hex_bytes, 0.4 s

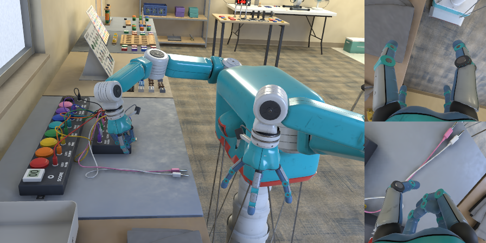R -150 618 1116, 28 96 2, 3 1 -100, 24, tips 0 -23 122, -12 0 96, 0 14 123, 18 0 75. L 199 481 705, 0 100 0, 31 0 95, 126, tips 0 73 123, 73 0 123, 0 -73 123, -73 0 123. Base. Camera 1506, 3 41 91, 100 -6 0

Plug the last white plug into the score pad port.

A217CF9827A5B7A85ECCC800800800800800800800800800800800800800800800800800800000800800800800800800800800800800800800800800800
